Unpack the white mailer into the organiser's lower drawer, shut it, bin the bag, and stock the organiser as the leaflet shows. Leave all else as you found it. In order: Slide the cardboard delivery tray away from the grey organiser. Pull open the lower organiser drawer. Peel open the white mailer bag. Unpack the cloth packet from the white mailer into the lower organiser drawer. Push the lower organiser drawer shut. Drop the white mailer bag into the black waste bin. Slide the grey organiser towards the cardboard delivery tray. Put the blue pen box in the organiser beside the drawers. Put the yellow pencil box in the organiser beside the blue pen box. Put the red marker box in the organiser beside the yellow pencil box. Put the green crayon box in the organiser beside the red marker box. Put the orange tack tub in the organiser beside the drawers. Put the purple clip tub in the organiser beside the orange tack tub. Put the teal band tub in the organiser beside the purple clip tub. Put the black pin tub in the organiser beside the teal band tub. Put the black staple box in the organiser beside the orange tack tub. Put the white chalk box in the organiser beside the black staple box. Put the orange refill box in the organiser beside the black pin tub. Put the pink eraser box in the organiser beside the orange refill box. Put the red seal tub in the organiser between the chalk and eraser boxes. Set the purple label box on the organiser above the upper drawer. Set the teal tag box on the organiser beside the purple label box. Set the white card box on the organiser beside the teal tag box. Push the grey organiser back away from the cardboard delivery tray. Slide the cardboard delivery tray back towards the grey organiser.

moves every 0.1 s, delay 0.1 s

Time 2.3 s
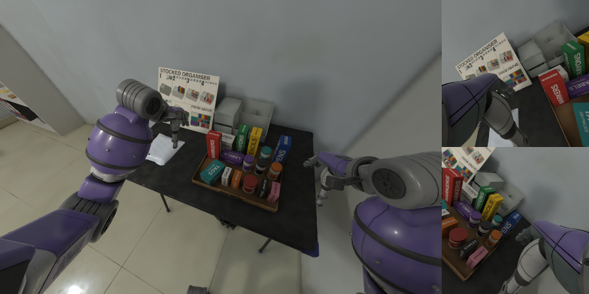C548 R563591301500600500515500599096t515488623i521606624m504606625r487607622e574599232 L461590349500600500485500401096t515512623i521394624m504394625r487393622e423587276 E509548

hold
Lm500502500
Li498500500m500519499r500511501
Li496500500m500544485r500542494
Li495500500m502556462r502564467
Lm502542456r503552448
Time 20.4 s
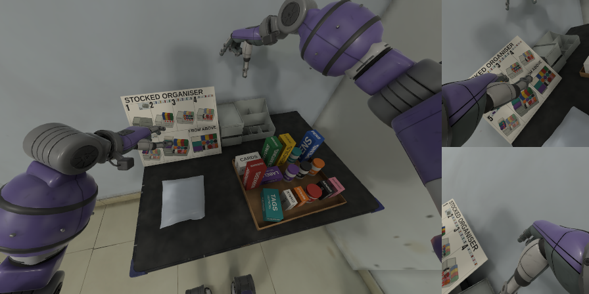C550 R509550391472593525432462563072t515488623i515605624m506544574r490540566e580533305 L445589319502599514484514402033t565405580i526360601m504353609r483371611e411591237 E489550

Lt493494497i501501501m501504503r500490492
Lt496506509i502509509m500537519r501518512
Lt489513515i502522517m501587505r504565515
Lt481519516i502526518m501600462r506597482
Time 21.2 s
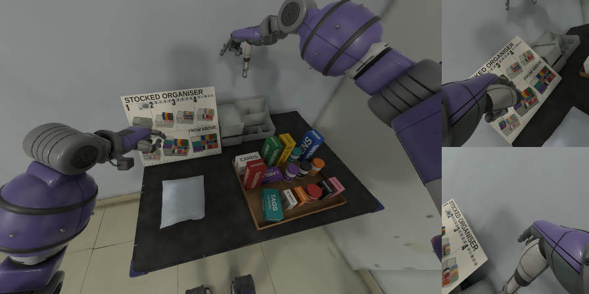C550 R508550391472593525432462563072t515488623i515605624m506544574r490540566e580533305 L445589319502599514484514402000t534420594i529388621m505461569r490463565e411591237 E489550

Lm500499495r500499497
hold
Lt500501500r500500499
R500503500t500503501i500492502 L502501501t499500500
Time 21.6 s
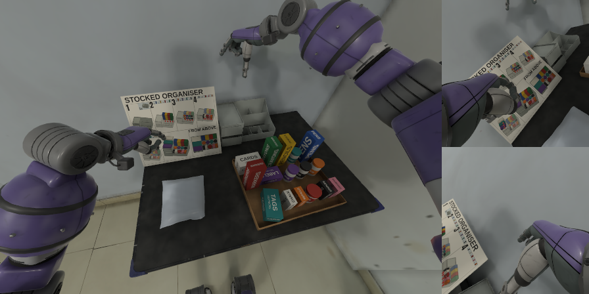C550 R508550391472593525432462563072t515488623i515605624m506544574r490540566e580533305 L445589319502599514484514402000t533422595i528390621m505460564r490462559e411591237 E489550

R501516500t500508502i500486502 L512506507
R501532500t500511501i500484501 L524512515499501500500
R501546500t500511501i500488500 L535518522498501501500
R500552500t500510500i500490500 L540520525498501501500
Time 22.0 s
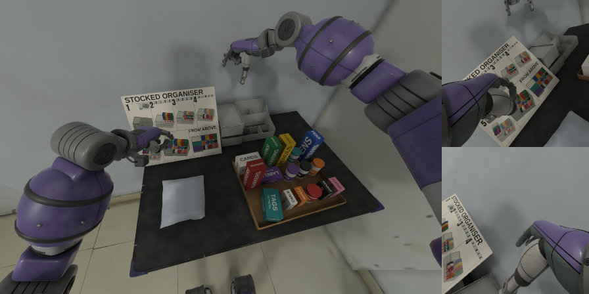C550 R509560391472593525432462563054t515497625i515590626m506544574r490540566e581536305 L452593324502599512483513402000t533422595i528390621m505460564r490462558e415592241 E489550

R500556500t500510500i500488500e499522495 L543521525498501500500
R500554500t500510500i500495500 L542521525498501500500
R500554500t500510500i500496500 L542521525498501500500
R500553499500501499500t500509500i500498500 L543521525e520494525
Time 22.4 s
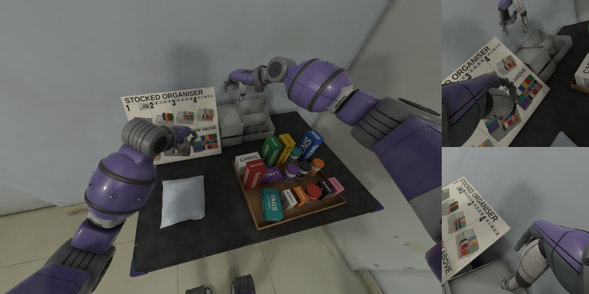C550 R509584391472593525432462562037t515509625i515579626m506544574r490540566e580547303 L470603335502600508482508402000t532422595i528390621m505460564r490462558e428593251 E489550

R501542500t500503499i500492499r500500499 L543521525499501501500e510485530
R500530500500500500500t500499500i500498500r500501500 L541521525498501501500e510481532
R500515500t500502500 L541521526498500500500e522484528
Rt501510499i501493499m500500499r500500499 L540521525498500499500e531489521
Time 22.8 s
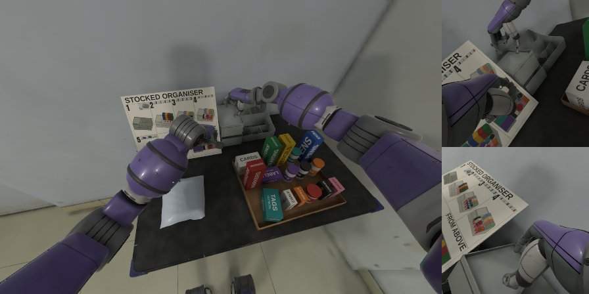C550 R509600390473593525432463563031t515513624i515575625m506544574r490540566e577555301 L488612346500600505481505402000t532422595i528390621m505460564r490462558e435588263 E489550

Rt500502500i500501500m500500501r500499500 L533516520499501499500
Rt499500500m500500501 L523511513
R500500500t499497500m500500501r500500501 L512506507500500500500
hold
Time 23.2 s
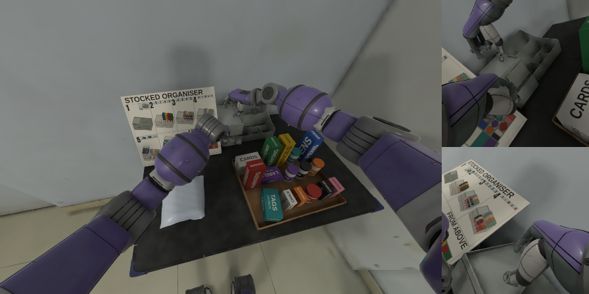C550 R509600390473593525432463563028t515517624i515576625m506544575r490540566e577556301 L501618353500600503480503402000t532422595i528390621m505460564r490462558e448583271 E489550

hold
hold
hold
R499504500
R499508500
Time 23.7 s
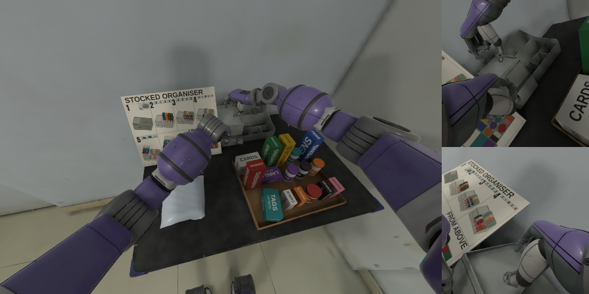C550 R509601390473593525432463563028t515517624i515577625m506544575r490540566e576556301 L501618353500600503480503402000t532422595i528390621m505460564r490462558e448584271 E489550

R499510499
R500508499
hold
R500501500
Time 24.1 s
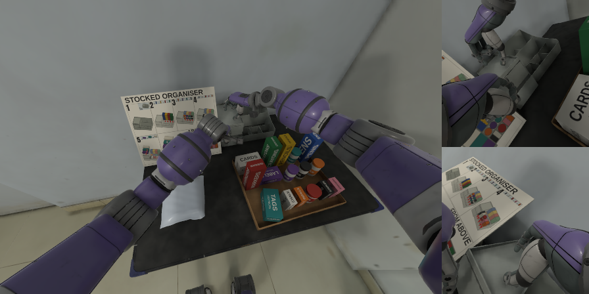C550 R509604390473593525432463563028t515517624i515577625m506544575r490540566e576558301 L501618353500600503480503402000t532422595i528390621m505460564r490462558e448584271 E489550

hold
hold
R500502501
hold
R499503500
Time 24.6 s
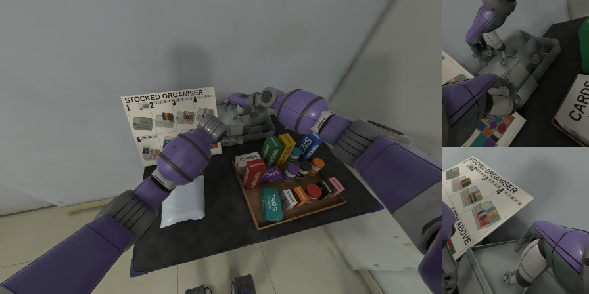C550 R509604390473593525432463563027t515518624i515577625m506544575r490540566e575558301 L501618353500600503480503402000t532422595i528390621m505460564r490462558e448584271 E489550

Rt500498501
R499503501
R498504504
R498504506
R498503507t500497500
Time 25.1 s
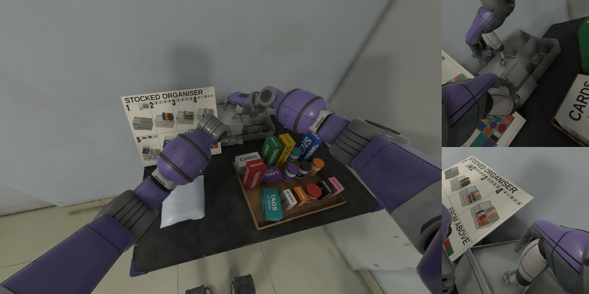C550 R508604392473593525432463563027t515518625i515577625m506544575r490540566e574558302 L501618353500600503480503402000t532422595i528390621m505460564r490462558e448584271 E489550

R499503507
R499503507
R499502506
Rt498497501
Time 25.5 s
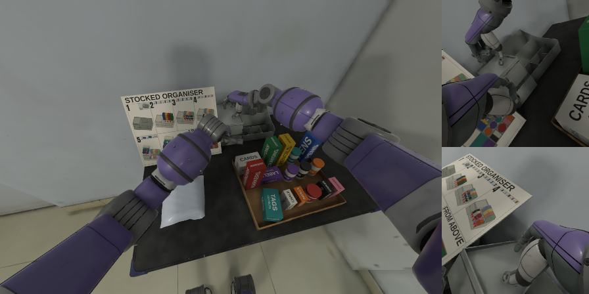C550 R508604394473593525432463563028t517517624i515577625m506544575r490540566e571558303 L501618353500600503480503402000t532422595i528390621m505460564r490462558e448584271 E489550

hold
Rt498497500
Rt498497500
Rt498497500
Rt498498500
R500503500t498498500
R500504500t498498500
Rt498498500 L499502503
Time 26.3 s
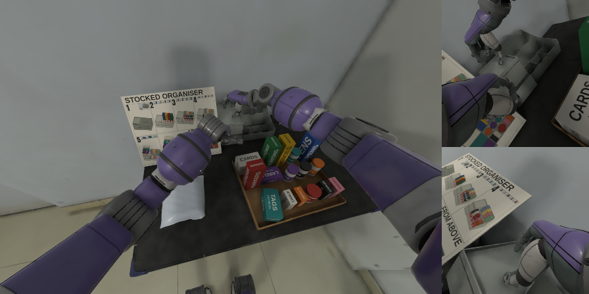C550 R507604395473593525432463563028t515517625i515577625m506544575r490540566e570558303 L501618353500600503480503402000t532422595i528390621m505460564r490462558e448584271 E489550

L498508510
L498512515
L499511513e502494506
R500504500 L499509509e498494505
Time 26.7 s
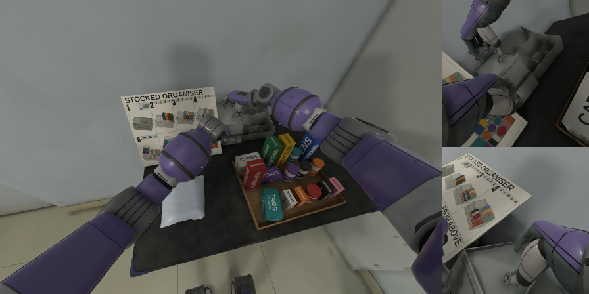C550 R507604395473593525432463563028t514517624i515577625m506544575r490540566e570558303 L500622358500600503480503402000t532422595i528390621m505460564r490462558e450582273 E489550

L499509504e497496503
Rt500497500 L499508502e497498501
L500509500e498501500
Rt501497500 L500508499e499502498
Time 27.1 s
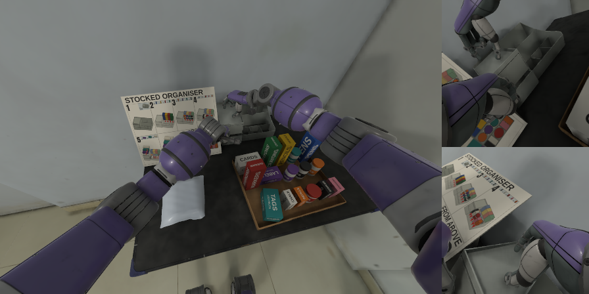C550 R507604395473593525432463563028t513517624i515577625m506544575r490540566e570558303 L500625359501600504480504402000t532422595i528390621m505460564r490462558e449580274 E489550

L500508498
R499504500t502496501 L500509497
Rt503497501 L500509495
R499505500 L500509494i500504502
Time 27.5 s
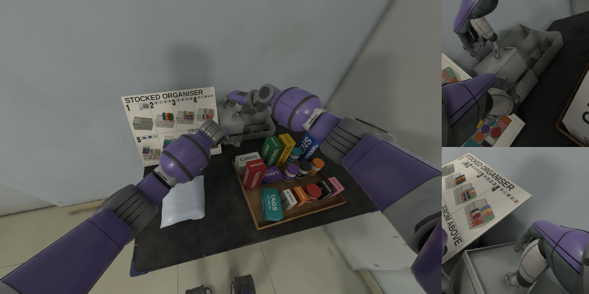C550 R508604395473593525432463563028t512517624i515577625m506544575r490540566e570558303 L501626359501600505480505402000t532422595i529386619m505460564r490462558e448581274 E489550

Rt504497501 L500509493
R499505500 L500508492i501507503
Rt505496501 L500507490i501509504
L501507488i501511504
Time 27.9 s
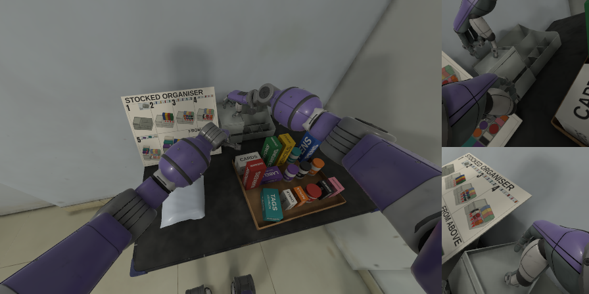C550 R508604395473593525432463563027t514517625i515577625m506544575r490540566e569558303 L501627356502600506480506402000t532422595i529382618m505460564r490462558e447584271 E489550

L501506489i500511504
Rt504496500 L501503492
R500504499 L501500496i500499500
Rt503495500 L500500498
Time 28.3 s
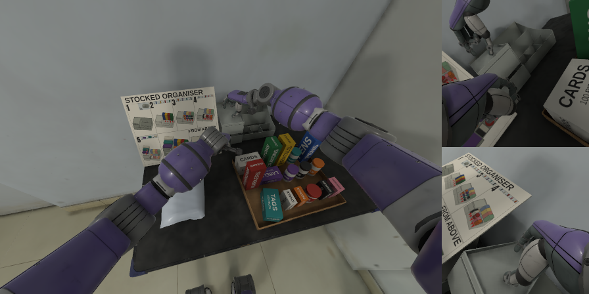C550 R507604395473593525432463563027t515518624i515577625m506544575r490540566e569558303 L502629352501600504480504402000t532422595i529393622m505460564r490462558e447585269 E489550

hold
R499505500 Li499499500
hold
R500505499t501495500
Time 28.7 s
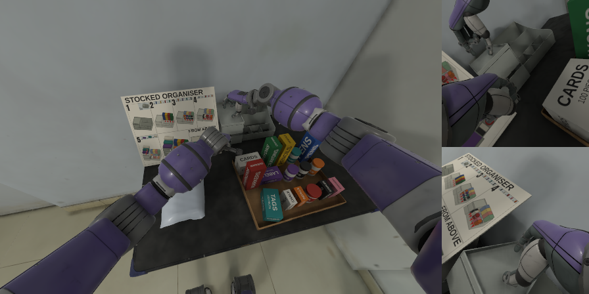C550 R507604395473593525432463563028t517517624i515577625m506544575r490540566e569558303 L502628351500600503480503402000t532422595i529390622m505460564r490462558e447585269 E489550

L500496503
Rt500495501 L501484508
L500477513
L498485518
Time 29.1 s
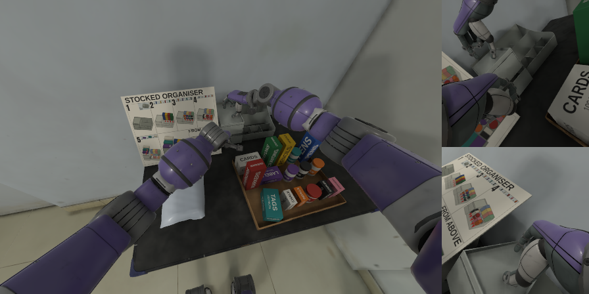C550 R507604395473593525432463563028t517517624i515577625m506544575r490540566e569558303 L502623354500600503480503402000t532422595i529390622m505460564r490462558e447583272 E489550

Rt499495501 L497496519
Rt499495500 L497505514
L498509507
Rt498494500 L499510503e498498501
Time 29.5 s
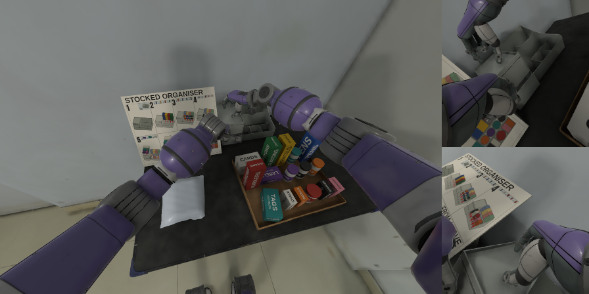C550 R507604395473593525432463563027t516518624i515577625m506544575r490540566e569558303 L501623360500600503480503402000t532422595i529392622m505460564r490462558e450580275 E489550

R500505500 L500510501i500498499e496498502
L500508500i500497499e496498501
L500509498i500497498e497500500
L500509497i500497499
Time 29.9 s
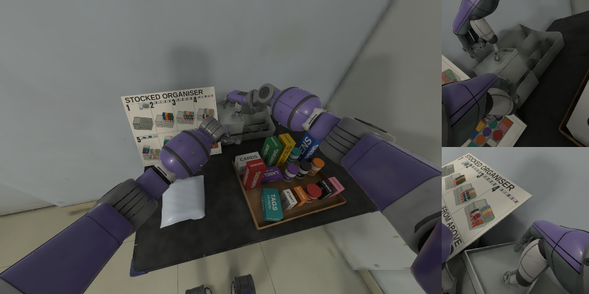C550 R507604395473593525432463563027t515518624i515577625m506544575r490540566e569558304 L501625360501600504480504402000t532422595i529391622m505460564r490462558e448579276 E489550

Rt499493501 L500510495
L501509494
L501508493i500503501
Rt499493500 L502507490i501504502
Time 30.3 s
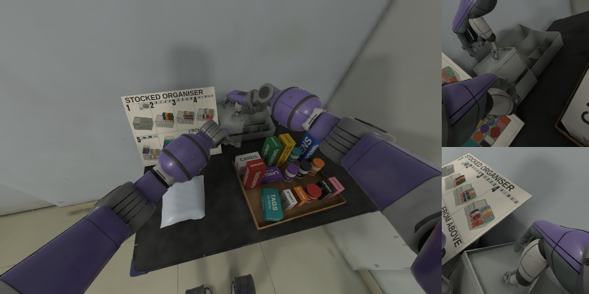C550 R507604395472593525432463563028t515517625i515577625m506544575r490540566e569558304 L501627358501600506480506402000t532422595i528383618m505460564r490462558e447581274 E489550

L503506488i501506502
L503506486i502509504
L501506489i501512504
L501504494i500508503
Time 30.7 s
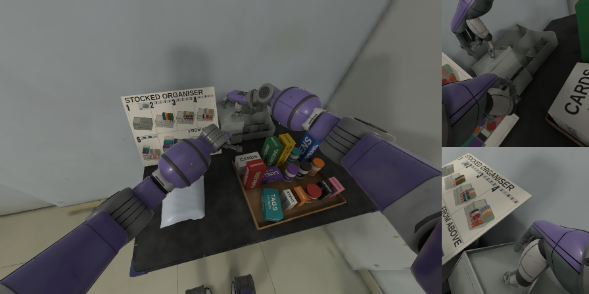C550 R507604395472593525432463563028t515517624i515577625m506544575r490540566e569558303 L502628353501600504480504402000t532422595i529390621m505460564r490462558e446583272 E489550

Li500501500
hold
Li500498500
L502499501500499500500
L506494502500494500500
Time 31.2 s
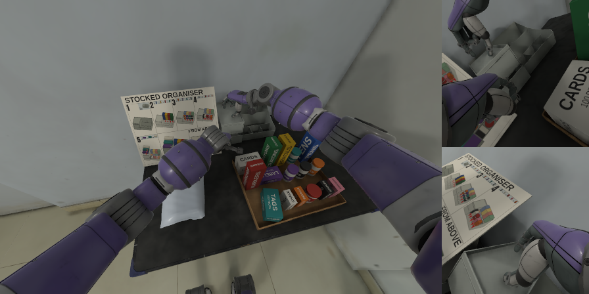C550 R507604395473593525432463563028t515517624i515577625m506544575r490540566e569558303 L502628352500600503480503402000t532422595i529390621m505460564r490462558e446583272 E489550

L510489502500488500500
L514486504500485500500e517490510
L514486508500485500500e517484515
L506491516500490500500e511480517
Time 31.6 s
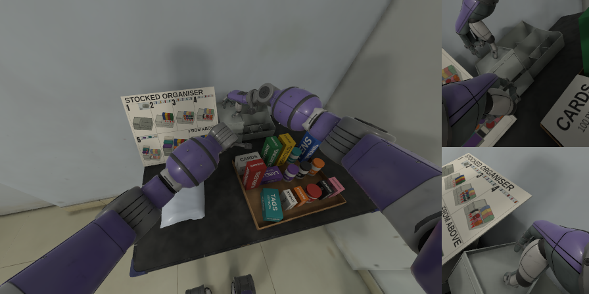C550 R507604395473593525432463563028t515516624i515577625m506544575r490540566e569558303 L507623354500600504498504400000t532422595i529391622m505460564r490462558e453579276 E489550

L499499518e505482514
L497505514e502488509
L499509507e501494505
L500510502e500497503
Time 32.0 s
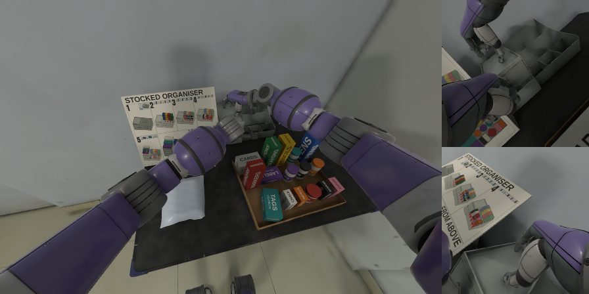C550 R507604395473593525432463563029t515516624i515577625m506544575r490540566e569558303 L507623360500600503504503400000t532422595i529391622m505460564r490462558e455574279 E489550

L499508502e499498502
L499505501i499498499
Rt500495501 Li499497498
Li499496498
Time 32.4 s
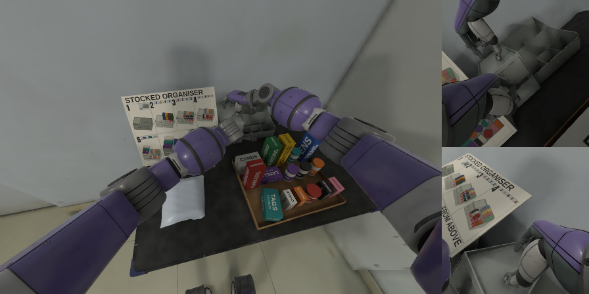C550 R507604395473593525432463563028t514517624i515577625m506544575r490540566e569558304 L507625360500600504503504400000t532422595i529392622m505460564r490462558e454573280 E489550

hold
L499503501i499497499
L499505500
L499507499i499497499e500498502
Rt501494500 L499508498i499497499e498497503
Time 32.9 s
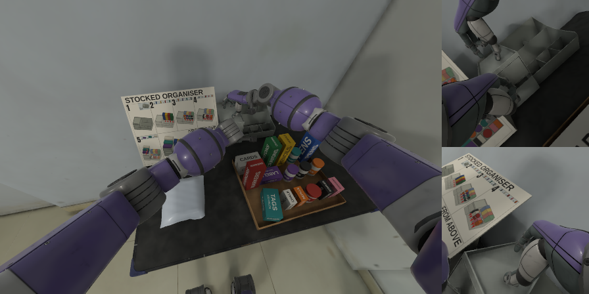C550 R507604395473593525432463563028t514517625i515577625m506544575r490540566e569558304 L508626360500600505503505400000t532422595i529391621m505460564r490462558e454574280 E489550

L499508497e498497502
L499508496i500499500e498498502
L499507496i501499500e498498502
hold
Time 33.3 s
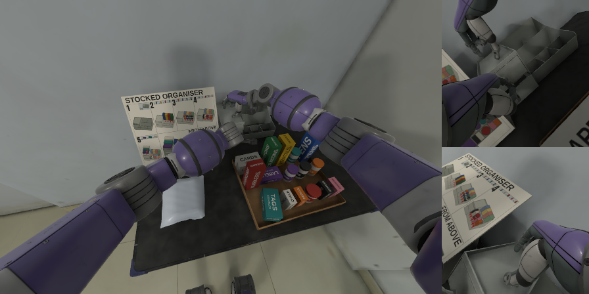C550 R507604395473593525432463563028t514517624i515577625m506544575r490540566e569558304 L508627359501600506503506400000t532422595i528386619m505460564r490462558e452573281 E489550

hold
Li500506503
Rt502494501 Li501505502
L500506499i501506503
L501507497i501507503
L502508495e501498502
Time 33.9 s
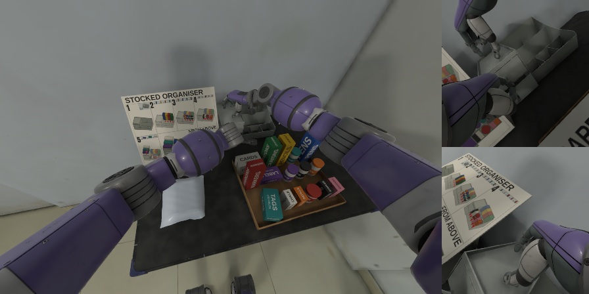C550 R507604395473593525432463563028t514517625i515577625m506544575r490540566e569558304 L508627358501600506504506400000t532422595i529384619m505460564r490462558e452572281 E489550

L502508493i501508504e499496503
Rt502494500 L502507492i501512505e499497502
L503506492i501513506e499498502
L503506491i501515507e498498502
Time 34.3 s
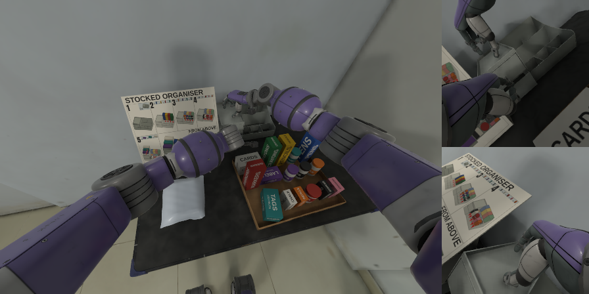C550 R507604395473593525432463563028t515516624i515577625m506544575r490540566e569558303 L508628356500600506504506400000t532422595i529380617m505460564r490462558e450571282 E489550

R500505499 L503506490i501516507
L502506491
Li500517506
L501504496i500516505
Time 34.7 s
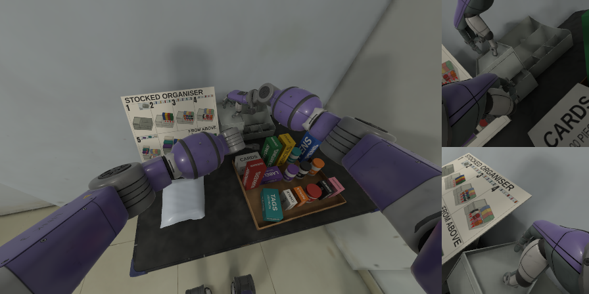C550 R507604395473593525432463563029t516516624i515577625m506544575r490540566e569558303 L509628354500600505504505400000t532422595i530385620m505460564r490462558e449571282 E489550

hold
Li499514504
Rt501496500 L501503498i499512503
hold
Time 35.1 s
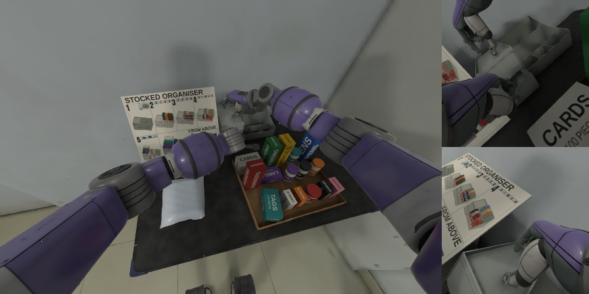C550 R507604395473593525432463563029t516516624i515577625m506544575r490540566e569558303 L509628354500600504504504400000t532422595i530395623m505460564r490462558e449571282 E489550

Rt500496501 Li499509502
Rt500497501 Li498507502
hold
L499502495499503500500i498506501
Rt499497500 L497502492499508500500i499505501
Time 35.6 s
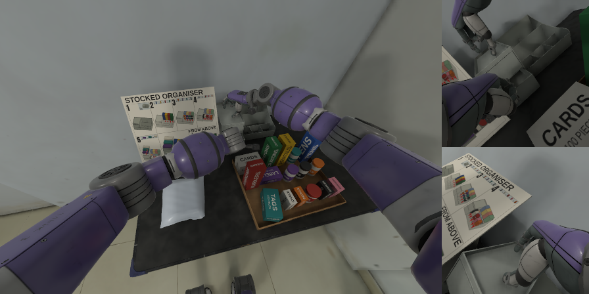C550 R507604395473593525432463563029t516516625i515577625m506544575r490540566e569558303 L509628353500600504503504400000t532422595i528396623m505460564r490462558e448571282 E489550

L495502488499513500500i499504501
R500505500 L493502486499516500500i500502501
R501504500t497498500 L492501485500517500500i500502501
R501504500 L492501485500517500500i500503501
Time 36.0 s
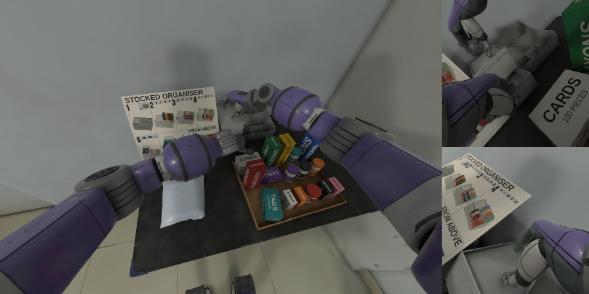C550 R507604395473593525432463563029t517516624i515577625m506544575r490540566e569558303 L507628350501600504487504401000t532422595i528394622m505460564r490462558e441572281 E489550

Rt496498500 L493501485499517500500i500503501
L493500484499517500500e477494497
Rt496498500 L494500487499514500500e481493498
R500505500 L495500490500511500500e486495498
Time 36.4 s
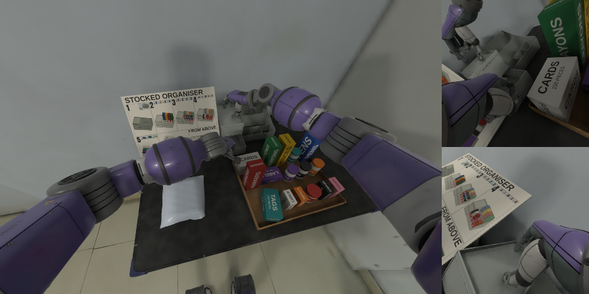C550 R507604395473593525432463563028t516516624i515577625m506544575r490540566e570558303 L504628344501600503464504407000t532422595i528390621m505460564r490462558e431570279 E489550

Rt497498500 L498501493500507500500e492498499
R501504500
hold
R501504500t497497501 Li501505502
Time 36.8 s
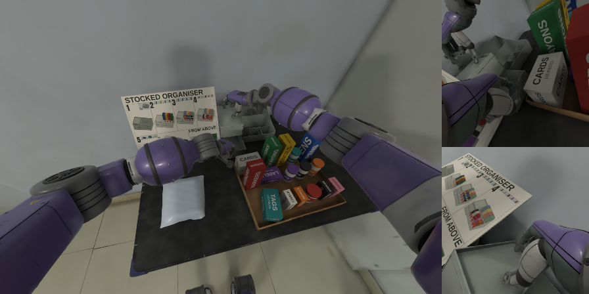C550 R507604395473593525432463563028t515517624i515577625m506544575r490540566e569558303 L502628341502600503455504411000t532422595i528390621m505460564r490462558e427569278 E489550

hold
hold
R501491500 L499497503i502504501
R501477498t498496500 L498492507
R502463492t501499500 L498481504
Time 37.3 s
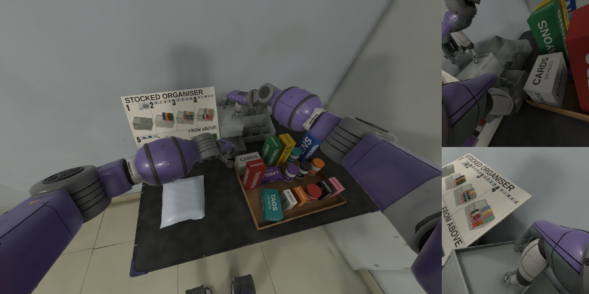C550 R507603394473593525432463563029t513516625i515577625m506544575r490540566e570557303 L502628342502600503455504411000t532422595i529392622m505460564r490462558e427569278 E489550

R503461484t502502499 L496474497i500497499
R503469482 L488473488i499496499
R503478485 L480474482
R501490492 L481481483
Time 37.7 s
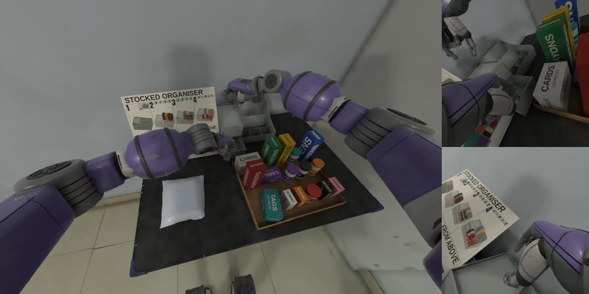C550 R509588389473593526432463563029t514516624i515577625m506544575r490540566e580551302 L500618341502600503454504411000t532422595i529392622m505460564r490462558e423565279 E489550

Rt501500500e503495500 L486487487
L494494494
hold
L500500500
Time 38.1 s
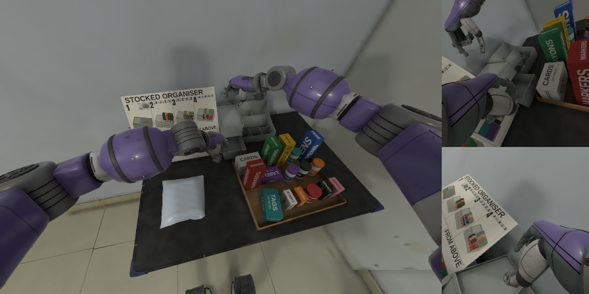C550 R509585387473593525432463563028t515517624i515577625m506544575r490540566e583549301 L494612335502600503454504411000t532422595i529391622m505460564r490462558e415563276 E489550

hold
hold
Lt500507508m500501505
Lt497527523i498501502m500500524r500500501
Lt490562532i496504503m500474553r500499504
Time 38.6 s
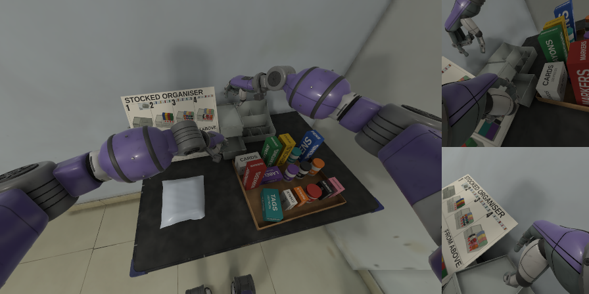C550 R509585387473593525432463563028t515517624i515577625m506544575r490540566e583549301 L494612335502600503454504411000t533423596i529391622m505460565r490462558e415562276 E489550

Lt486572523i495505503m501441555r500499505
Lt486561507i497503501m501442536
Lt490539496m501461510r500498504
Lm501480500
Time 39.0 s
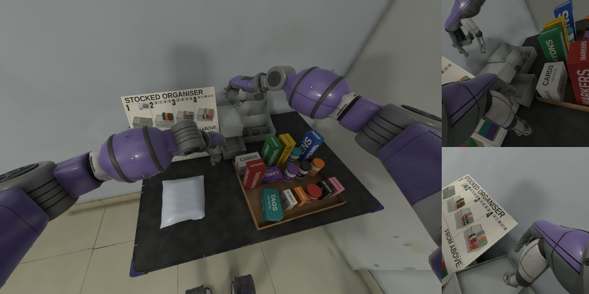C550 R509585387473593525432463563028t515517624i515577625m506544575r490540566e583549301 L494612335502600503454504411074t520493627i524395624m506414626r490462563e415562276 E489550

hold
hold
hold
Rt500496501i501505501m500500505
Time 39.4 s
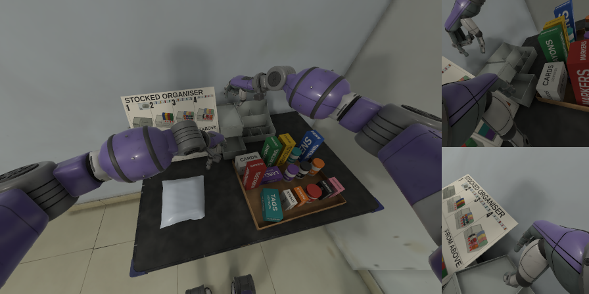C550 R509585387473593525432463563028t515517624i515577625m506544575r490540566e583549301 L494612335502600503454504411096t515512623i524394624m507394626r490460566e415562276 E489550

Rt500487502i503515502m499504523
Rt500478500i505521500m499528543
Rt500477498i506523497m500551544
Rt500483497i506515497m501557527
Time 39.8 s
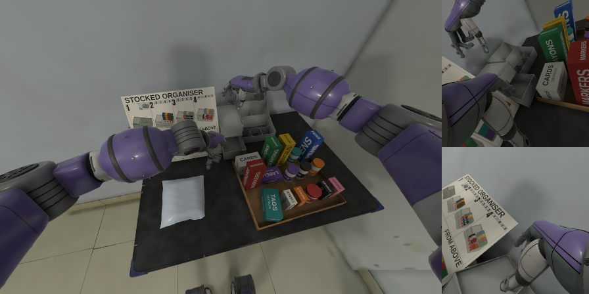C550 R509585387473593525432463563059t515501625i519594627m505556609r490540566e583549301 L494612335502600503454504411096t515513623i524394624m507394626r490460566e415562276 E489550

Rm501532508
Rm501518500
hold
hold
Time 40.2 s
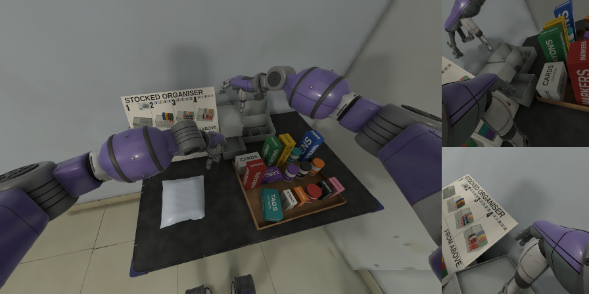C550 R509585387473593525432463563096t515488623i524606624m506603626r490540566e583549301 L494612335502600503454504411096t515513623i524394624m507394626r490460566e415562276 E489550

hold
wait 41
Le502505498
Le506520491
Le512532485
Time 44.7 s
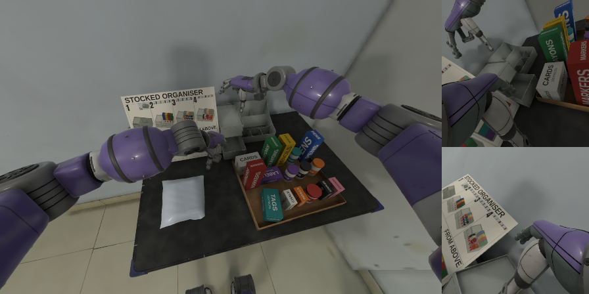C550 R509585387473593525432463563096t515488623i524606624m506606626r490540566e583549301 L494612335502600503454504411096t515513623i524394624m507394626r490460566e415563276 E489550

Le516535483
Le519534482
Le522532482
Le526530482
